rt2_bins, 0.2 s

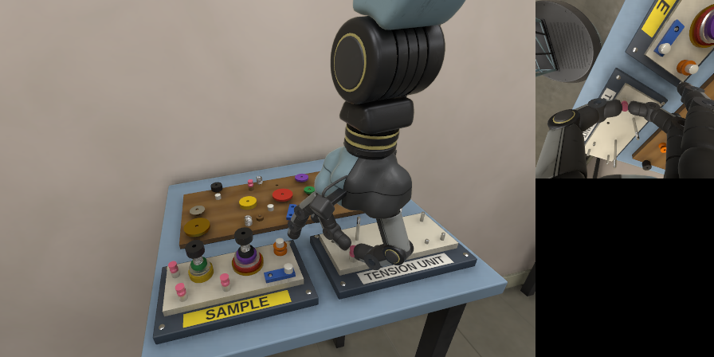R 467 -108 53, 6 -1 -100, 100 -6 6, 8, tips 0 -16 158, 30 95 176, 0 15 161, -30 95 177. Base. Camera 307 201 382, 64 -59 -50, -71 -70 -8

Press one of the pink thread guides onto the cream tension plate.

0 128 128 128 128 128 128 229 128 125 128 128 142 121 128 130 128 128 142 120 128 128 128
